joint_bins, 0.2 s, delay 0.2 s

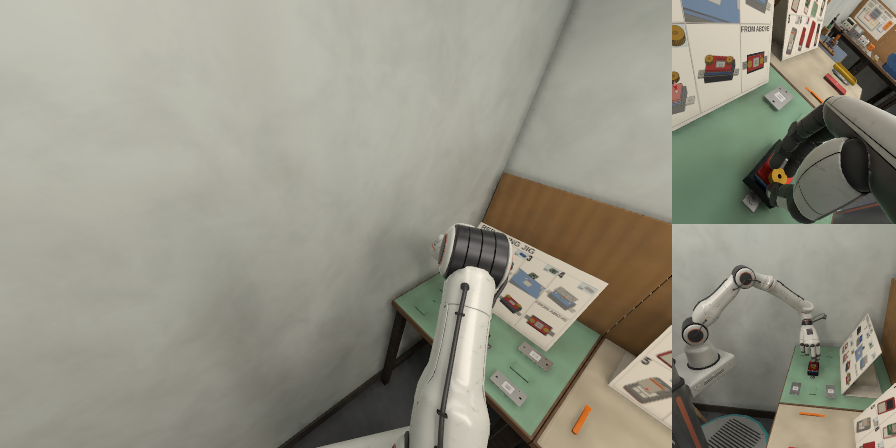R joints 33 46 86 -63 82 108, 474 -439 65, -3 -3 -100, -80 -60 4, 15, tips 21 47 176, 34 83 177, 9 84 177, -14 58 82, -31 59 74. Torso joints 556. Base. Camera 29 140 840, 82 -14 -56, -17 -99 0

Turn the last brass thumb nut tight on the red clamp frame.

140 157 74 129 196 137 0 128 128 128 128 128 128 128 128 128 128 128 128 128 128 128 128 128 128 128
